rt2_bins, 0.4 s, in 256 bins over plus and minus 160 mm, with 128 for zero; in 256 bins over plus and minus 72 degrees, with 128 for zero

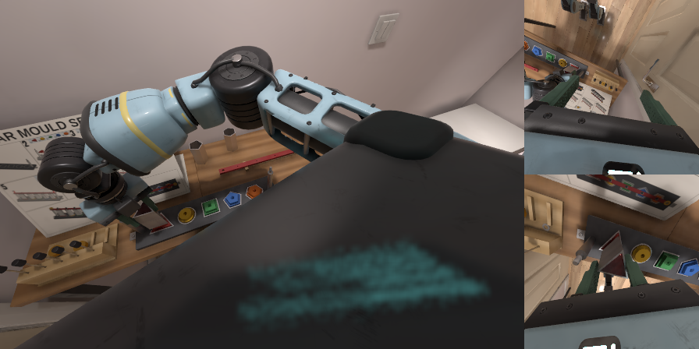R 440 104 107, 0 0 -100, 27 -96 0, 44. L 297 314 458, 0 0 -100, 0 100 0, 110. Base. Head -36 55. Camera 114 -42 547, 47 -33 -82, -58 -81 0

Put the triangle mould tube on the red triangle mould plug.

0 128 129 118 128 128 128 173 128 128 128 128 128 128 0 128 128 128 128 128
